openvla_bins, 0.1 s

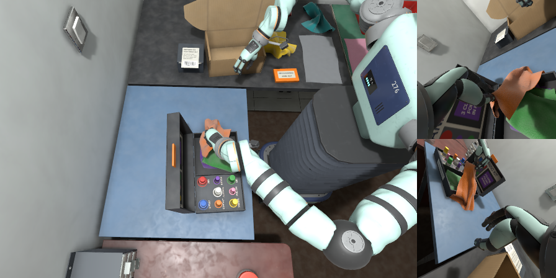R 138 -273 886, -9 43 90, -81 49 -32, 29, tips 13 19 104, 18 60 105, 3 60 105. L 12 12 773, -11 28 95, 62 77 -15, 0, tips 11 -31 104, 18 -40 105, 4 -34 103. Base. Camera 870, 2 -39 -92

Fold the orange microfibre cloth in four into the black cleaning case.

128 128 128 128 128 128 91 128 128 128 128 128 128 128 128 128 129 133 130 128 128 130 1 128 128 128 128 128 128 128 128 128 128 128 128
